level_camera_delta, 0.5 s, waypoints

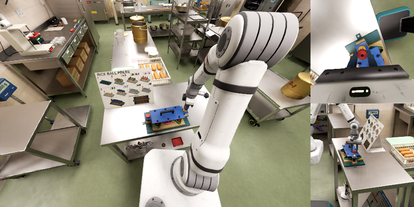R 221 606 452, 0 100 0, -19 0 -98, 29. Camera 735, 0 78 62, 100 0 0

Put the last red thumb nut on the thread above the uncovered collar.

R501521500500500500494
